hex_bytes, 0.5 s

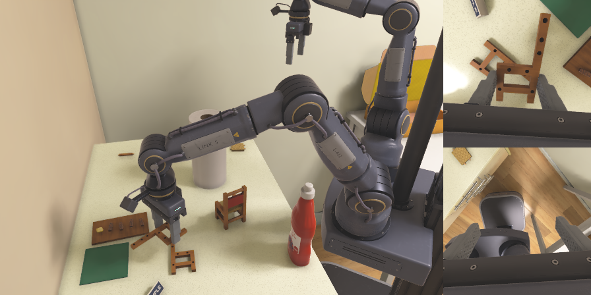R 253 364 1185, 0 100 0, 49 0 87, 110. L -144 608 593, 0 100 0, -71 0 71, 56. Base. Camera 686, -1 53 85, 100 2 0

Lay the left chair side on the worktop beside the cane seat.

7FD8088008008008000007FA8007FC80080080093AA1966CBEA
